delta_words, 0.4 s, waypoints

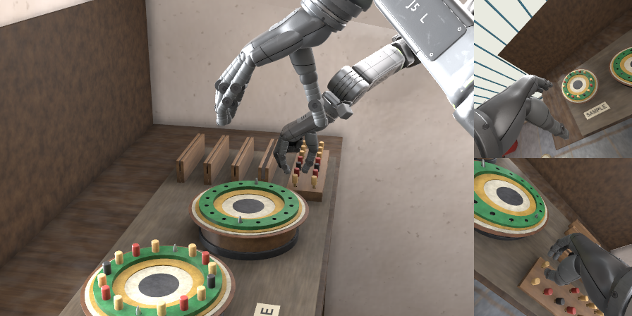R 136 534 1219, -3 100 0, -100 -3 3, 26, tips 15 26 124, 24 68 126, 7 67 125, -10 40 66, -21 39 60. L 45 226 682, 0 100 0, 98 0 -21, 96, tips 15 12 123, 21 -106 124, 4 -106 125, -13 -107 122, -28 -104 102. Base. Camera 620, 0 39 92, 100 0 0

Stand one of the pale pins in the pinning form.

R left 1 down 7 close 6t500506500i500494500m500495500r500500500l500500500 L right 0 B500500500
